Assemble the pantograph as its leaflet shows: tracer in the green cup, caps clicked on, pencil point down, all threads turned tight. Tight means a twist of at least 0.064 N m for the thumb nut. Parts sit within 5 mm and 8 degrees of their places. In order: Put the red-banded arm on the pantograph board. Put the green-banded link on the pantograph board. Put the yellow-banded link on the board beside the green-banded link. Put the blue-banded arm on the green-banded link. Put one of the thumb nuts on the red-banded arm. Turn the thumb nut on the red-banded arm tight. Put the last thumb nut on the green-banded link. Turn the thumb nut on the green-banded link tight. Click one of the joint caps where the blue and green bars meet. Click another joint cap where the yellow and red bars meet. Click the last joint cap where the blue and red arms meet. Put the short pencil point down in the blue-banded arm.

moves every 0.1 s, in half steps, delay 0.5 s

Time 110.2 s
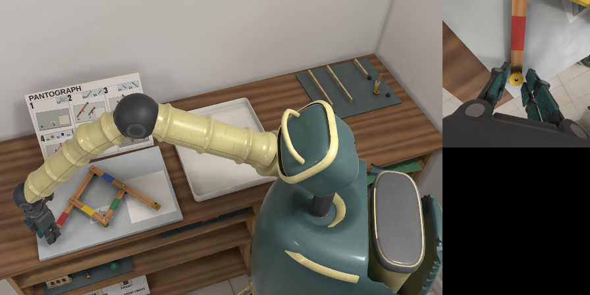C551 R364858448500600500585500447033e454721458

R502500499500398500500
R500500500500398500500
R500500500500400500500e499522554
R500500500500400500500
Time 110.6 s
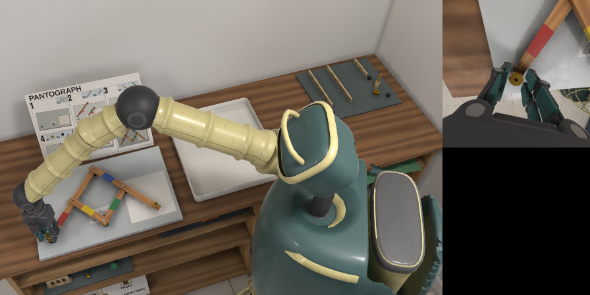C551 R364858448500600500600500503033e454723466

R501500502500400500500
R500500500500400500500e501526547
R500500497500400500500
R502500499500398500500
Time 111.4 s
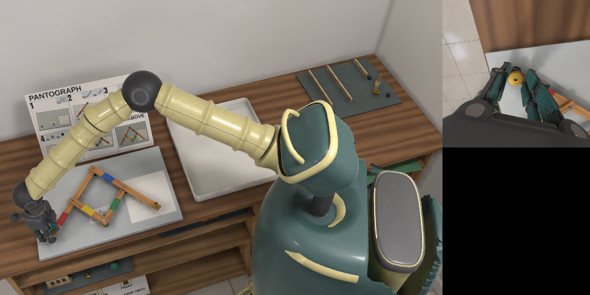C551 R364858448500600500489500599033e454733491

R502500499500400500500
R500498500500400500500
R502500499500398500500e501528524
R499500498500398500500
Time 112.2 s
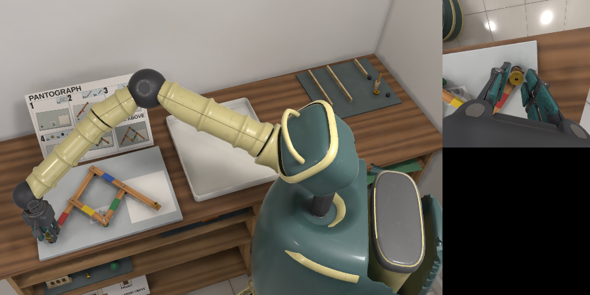C551 R364858448500600500400500490033e454745505

R500498497500422500500
R500500500500464500500
R500500500
hold
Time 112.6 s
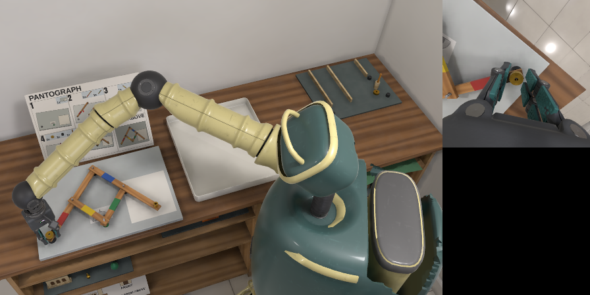C551 R364858448500600500436500423033e455750509

R500500500500500500481
hold
hold
hold
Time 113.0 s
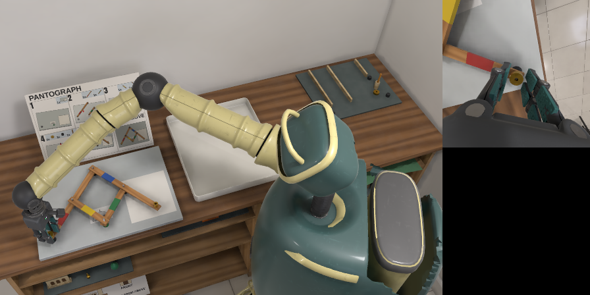C551 R364858448500600500476500403033e455753511

R500500500500524500500
R500500500500566500500
R500500500500594500500e500478487
R500500500500602500500
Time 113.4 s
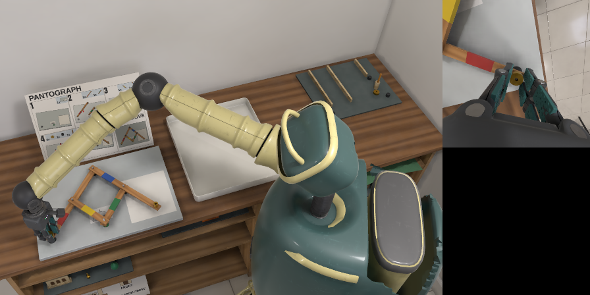C551 R364858448500600500476500403023e455753511

R500500500500602500500e499476483
R500500500500604500500
R500500500500602500500e500474480
R500500500502602499500
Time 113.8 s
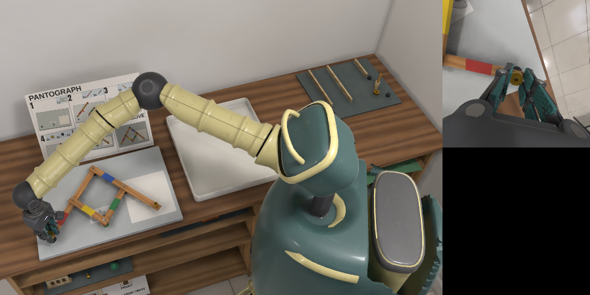C551 R364858448500600500454500411022e455751510

R500500500502604499500e499476476
R500500500500602500500
R500500500500602500500
R500500500502602499500e499472466
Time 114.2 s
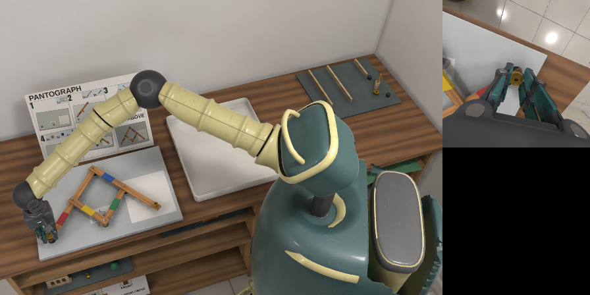C551 R364858448500600499402500479022e454745505

R500500500502602499500
R500500500502602499500
R500500500500602500500e499472460
R500500500500604500500
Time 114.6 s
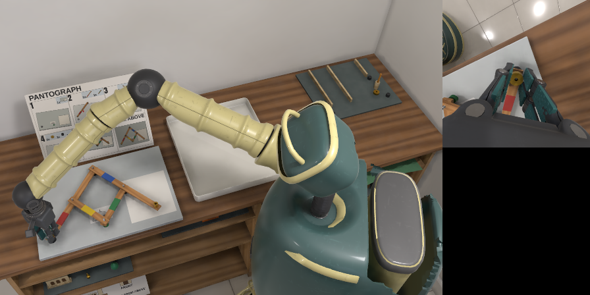C551 R364858448500600499411500546022e454741501

R500500500502604499500e500476457
R500498500502602499500
R500498500500602500500
R500498500500602500500
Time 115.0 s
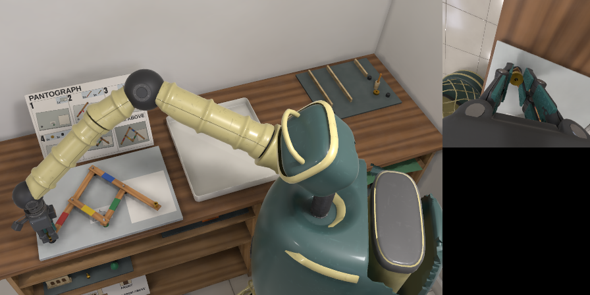C551 R364858448500600500479500598022e454733491

R500498500502602499500e501482449
R500498500502602499500
R500498500500602500500
R500498500503602500500
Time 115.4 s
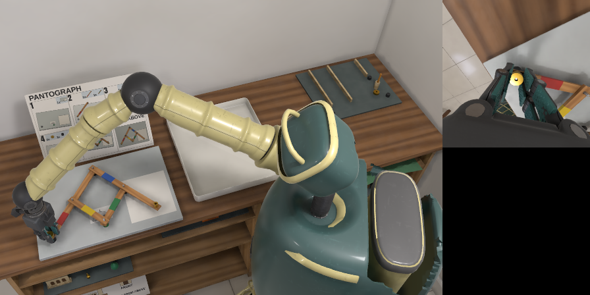C551 R364858448500600500547500589022e454729484

R500498500502602499500e502490440
R500498500500602500500
R500498500501578502500
R500498500503536500500
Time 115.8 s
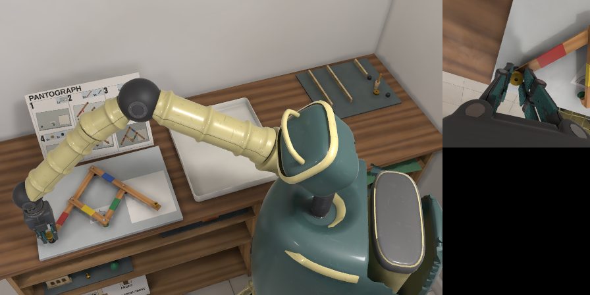C551 R364858448500600499596500529022e454724472

hold
R500498500500500500500
hold
R500498500500500500510
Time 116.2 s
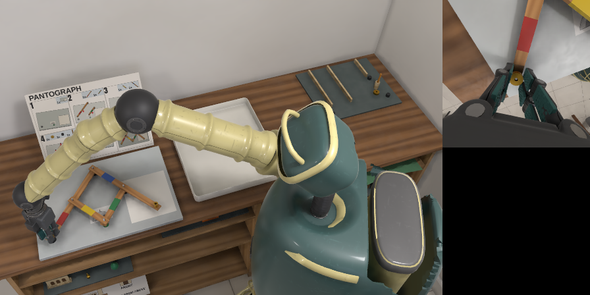C551 R364858448500600499588500453022e454722459

hold
hold
hold
R500500500500476500500e499502518
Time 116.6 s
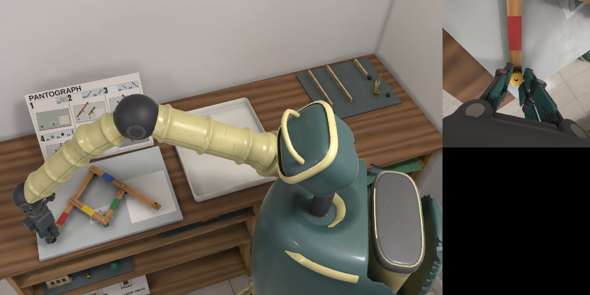C551 R364858448500600500580500439022e455721456

R500500500500434500500
R500500500500408500500e497508555
R500500500500400500500
R502500499500398500500
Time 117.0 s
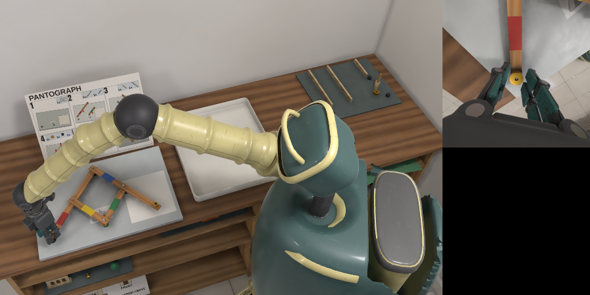C551 R364858448500600500579500439033e455721456

R502500499500398500500e497514555
R500500500500398500500
R498500501500398500500e499522557
R500500500500398500500
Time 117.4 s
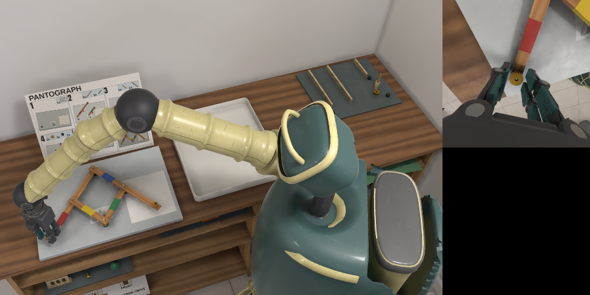C551 R364858448500600500597500477033e454722463

R502500499500398500500
R502500499500398500500e499526551
R500500500500398500500
R500500500500398500500
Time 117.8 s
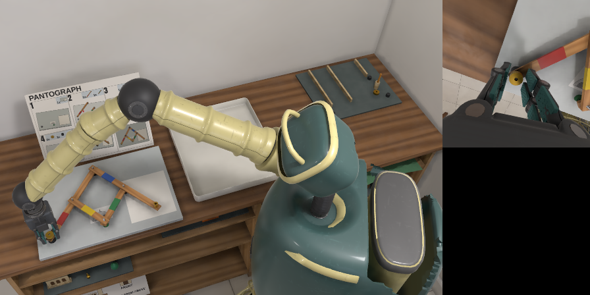C551 R364858448500600500585500553033e454725475

R502500499500398500500e500528543
R502500499500398500500
R501502502500398500500
R500500500500398500500e500530533
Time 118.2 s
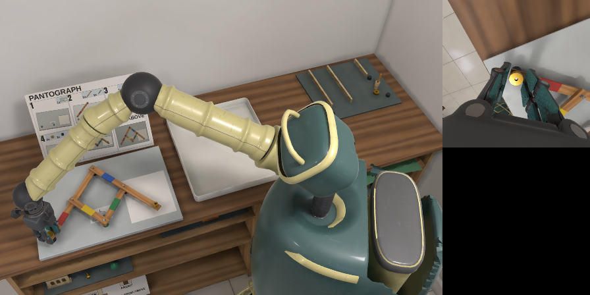C551 R364858448500600500522500598033e454730487

R499500498500398500500
R500500500500398500500e501530530
R500500500500398500500
R502500499500398500500e500532526
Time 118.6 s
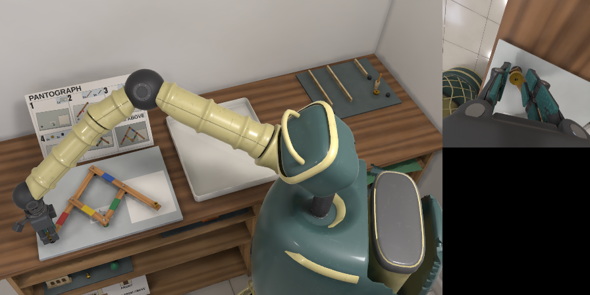C551 R364858448500600500439500579033e454738497

R500500500500398500500
R500502500500398500500
R499498498500398500500e502524519
R502500499500398500500
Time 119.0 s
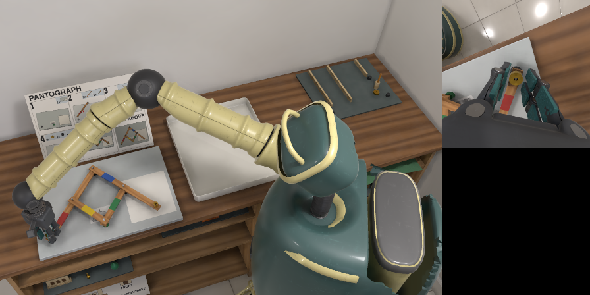C551 R364858448500600500401500512033e454744504

R500502500500398500500e504522518
R500500500500420500500
R502500499500462500500
hold
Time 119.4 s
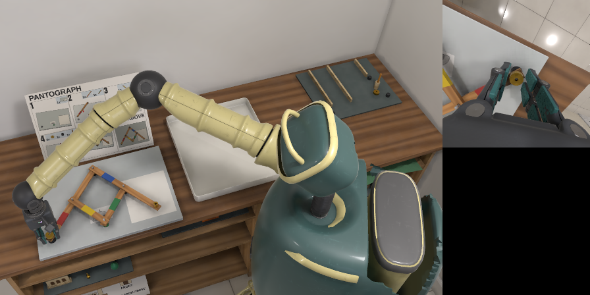C551 R364858448500600500421500439033e455750509

hold
R500500500500502500481
hold
hold
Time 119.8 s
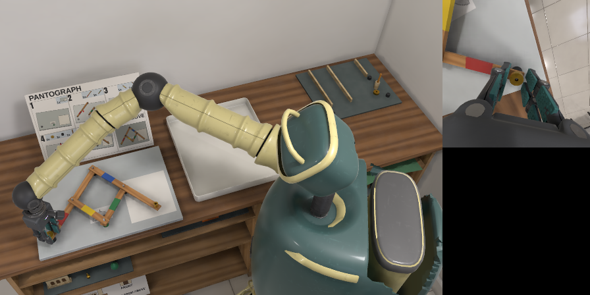C551 R364858448500600500474500403033e455753511

hold
R500498500500524500500
R500498500500564500500e501490494
R500498500500592500500
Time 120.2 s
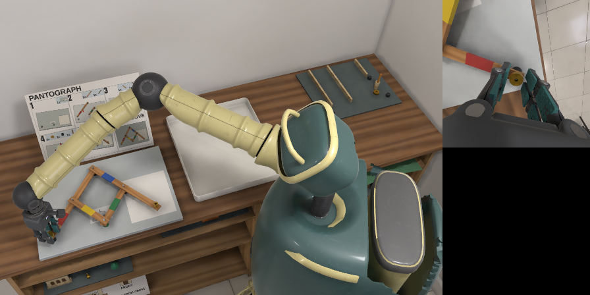C551 R364858448500600500475500403032e455753511

R500498500500602500500e499478486
R500498500500604500500
R500498500501602502500e498476481
R500498500501602502500
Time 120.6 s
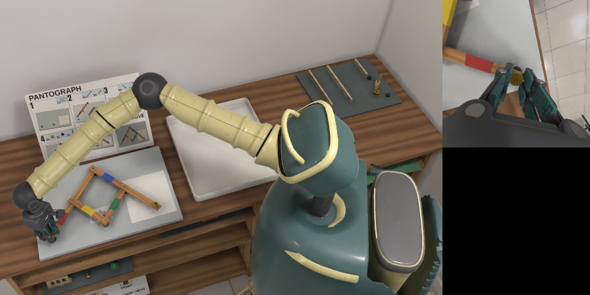C551 R364858448500600500461500408023e455752510

R500498500500602500500
R500498500500602500500e499468473
R500498500502602499500
R500498500502604499500e498474471
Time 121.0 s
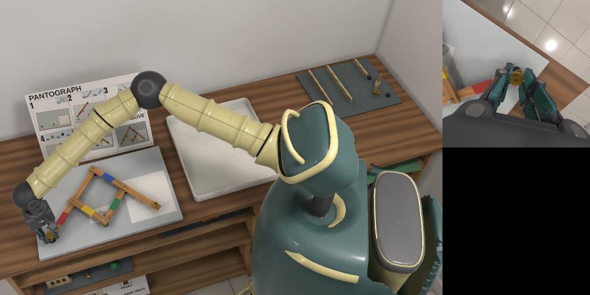C551 R364858448500600500408500461023e454747507

R500498500500604500500
R500498500500602500500
R500498500500602500500e499472463
R500498500500602500500
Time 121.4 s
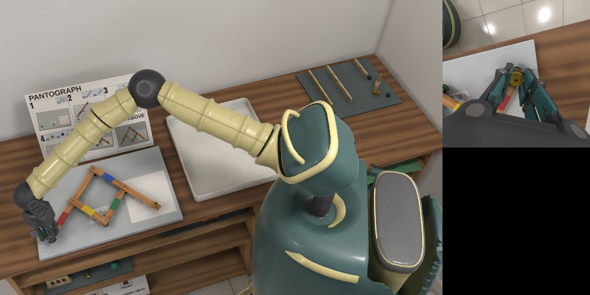C551 R364858448500600500407500538022e454741501

R500498500502602499500e500474457
R500498500502602499500
R500498500500602500500
R500498500500602500500e500474452
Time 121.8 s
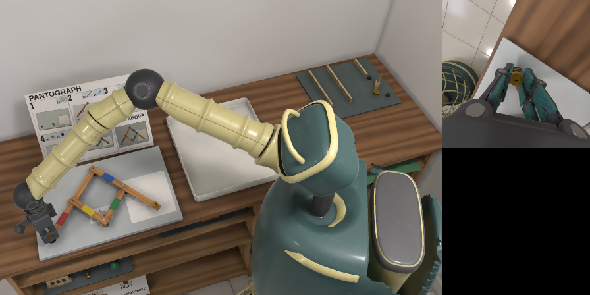C551 R364858448500600500461500592022e454735494

R500498500502602499500
R500498500502602499500e501480449
R500498500501602502500
R500498500501602502500
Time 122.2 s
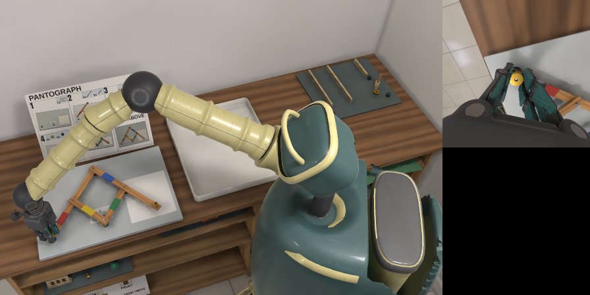C551 R364858448500600500529500596022e454731487

R500498500502604499500e503486442
R499498498502602499500
R500498500500602500500
R499498498500578500500
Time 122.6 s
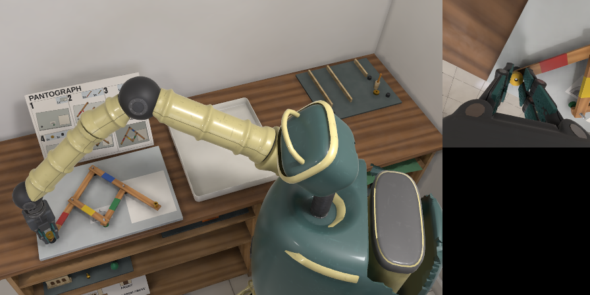C551 R364858448500600499588500547022e454726476

R499498498502538499500
Re500500497
hold
hold
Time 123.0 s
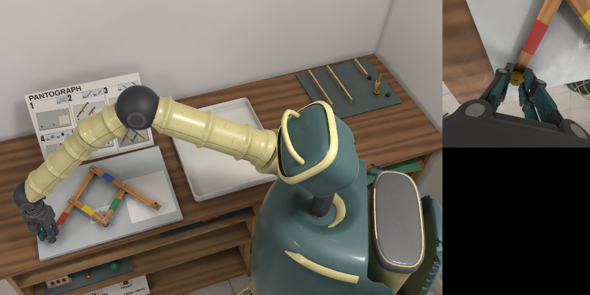C551 R364859448500600500592500461022e454722460

hold
R500498500501498502510
hold
hold
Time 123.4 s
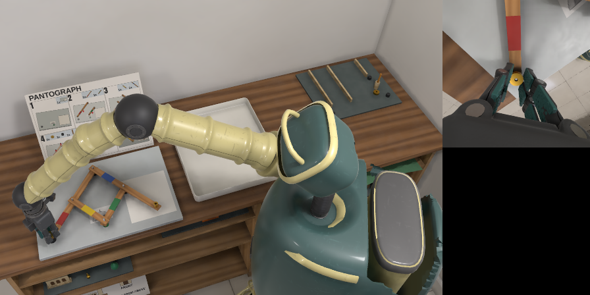C551 R364859448501600500578499438022e454722457

hold
R502500499500476500500
R501500502500434500500
R500500500500406500500
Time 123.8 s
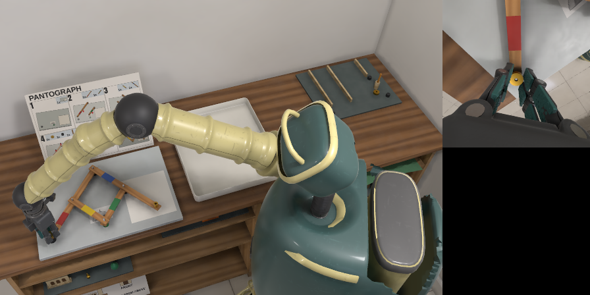C551 R364858448500600500579500438027e454722457

R500500500499398498500e496512564
R500500500500398500500
R500500500500398500500e498516560
R502500499500398500500
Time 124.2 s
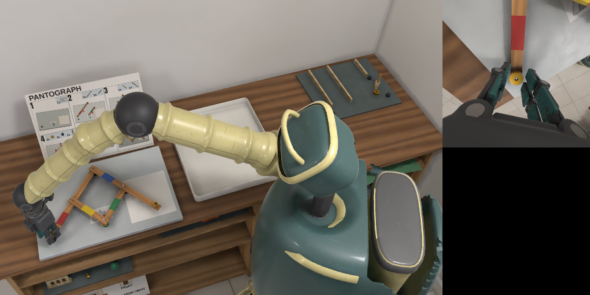C551 R364858448500600501591500459033e454722461

R500500500500398500500
R500500500500398500500e499524554
R502500499500398500500
R500500500500398500500
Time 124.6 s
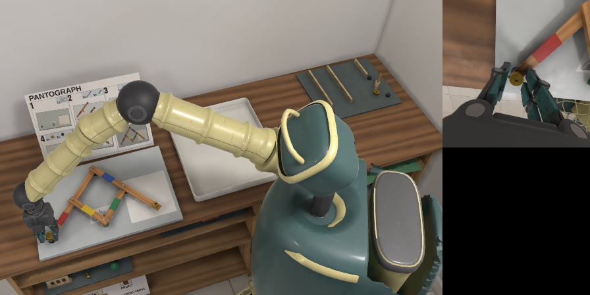C551 R364858448500600500594500535033e454725473

R500500500500398500500e499528544
R502500499500398500500
R500500500500398500500e502530544
R500500500500398500500
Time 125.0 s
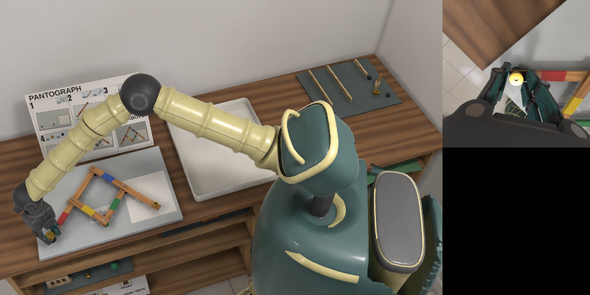C551 R364858448500600500541500591033e454729485

R500502500502398499500
R502500499500398500500e500530533
R502500499500398500500
R501500502500398500500e501530530
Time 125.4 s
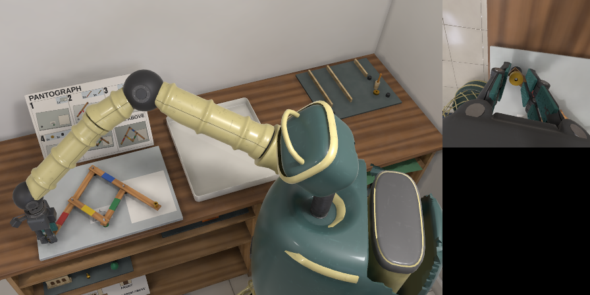C551 R364858448500600500474500597033e454734492

R500500500500398500500
R499500498500398500500e501530524
R500500500500398500500
R500502500500398500500
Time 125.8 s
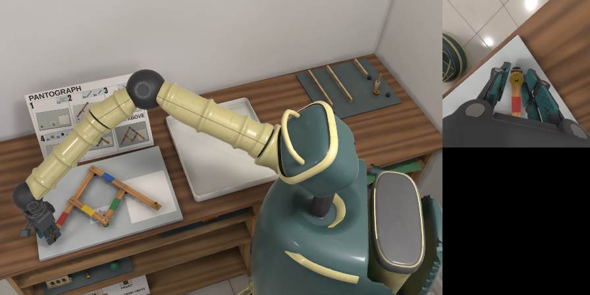C551 R364858448500600500409500541033e454741501

R500498500500398500500e500528520
R502500499500398500500
R500500500500396500500
R502500499500420500500e501516512
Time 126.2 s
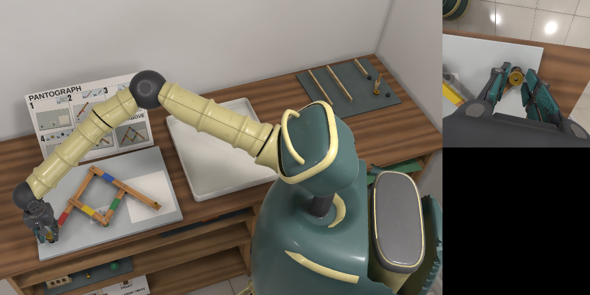C551 R364858448500600500407500464033e454748507

R500500497500464500500
R500500500500492500500
hold
R500500500500500500481
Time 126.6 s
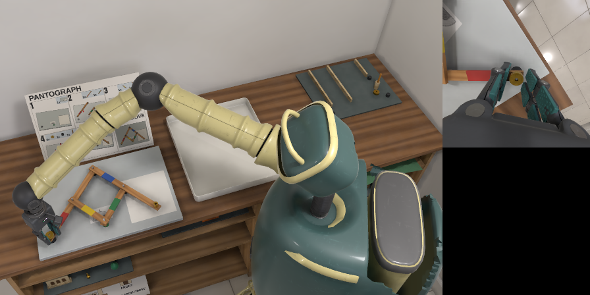C551 R364858448500600500460500408033e455753510

hold
hold
hold
R500498500500524500500
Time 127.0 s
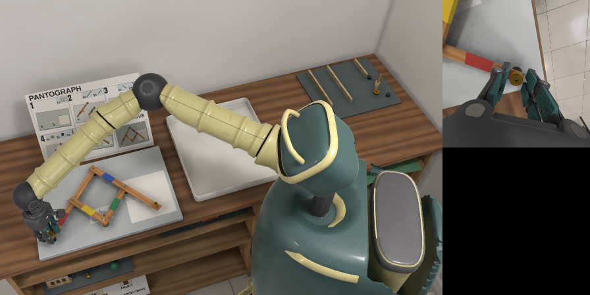C551 R364858448500600500475500403033e455754511

R500498500500566500500e499488493
R500498500500594500500
R500498500500602500500
R500498500500602500500e499474483
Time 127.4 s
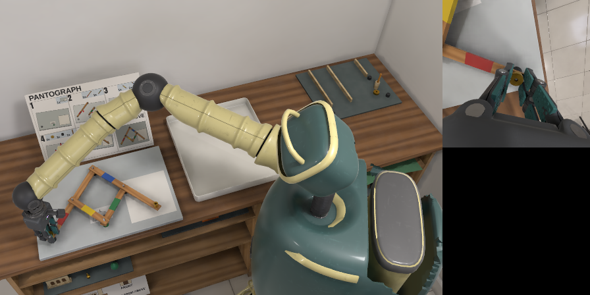C551 R364858448500600500475500403022e455754511

R500498500501602502500e499480486
R500498500500602500500
R500498500500602500500
R500498500503602500500e499470473
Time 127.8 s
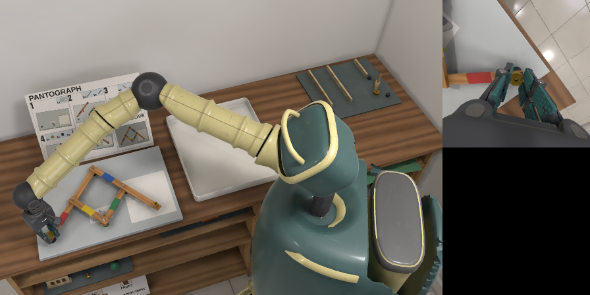C551 R364858448500600500423500436022e454750508

R500498500502604499500
R500498500500604500500
R500498500500602500500e498470468
R500498500500602500500
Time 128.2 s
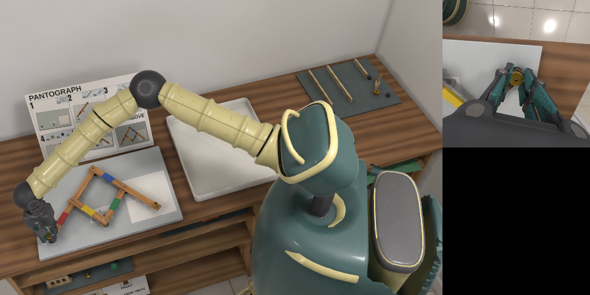C551 R364859448500600499400500509022e454745504

R500498500502602499500e499474466
R500498500502602499500
R500498500500602500500
R500498500500602500500e500472457
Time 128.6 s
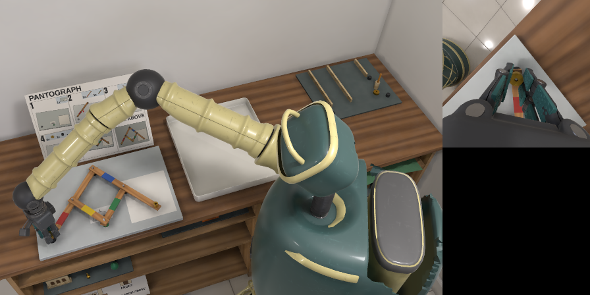C551 R364859448500600500436500577022e454739498

R500498500500602500500
R500498500500602500500e502474453
R500498500502602499500
R500498500502602499500e501480449
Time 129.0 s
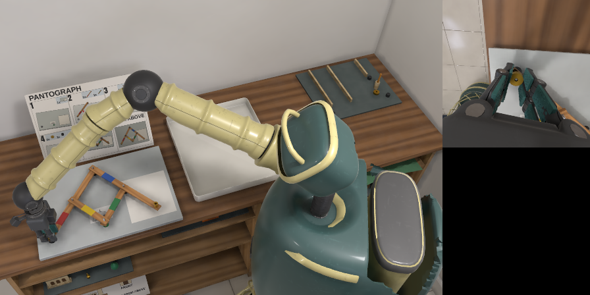C551 R364859448500600500510500600022e454732490

R500498500501604502500
R500498500501604502500e501482446
R500498500502602499500
R500498500500602500500
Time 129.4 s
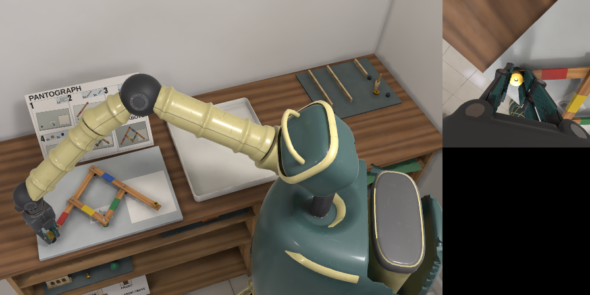C551 R364859448500600500577500564022e454727479

R499498498500602500500
R499498498502580499500e503494455
R500498500503540500500
hold
